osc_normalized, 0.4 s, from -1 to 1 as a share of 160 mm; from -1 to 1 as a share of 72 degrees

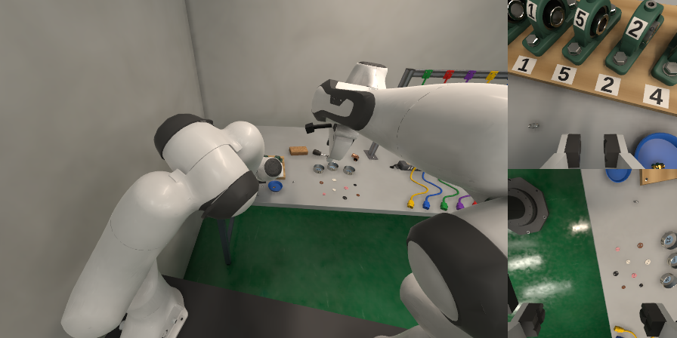R 538 -138 337, 9 12 -99, 99 -7 8, 80. L 647 135 88, 65 30 -70, 37 -93 -5, 19. Camera -80 16 725, 76 15 -64, 19 -98 0

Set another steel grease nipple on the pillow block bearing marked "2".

[0.000, 0.000, 0.000, 0.000, 0.000, 0.000, -1.00, -0.158, -0.157, -0.246, -0.034, -0.009, -0.082, 0.53]
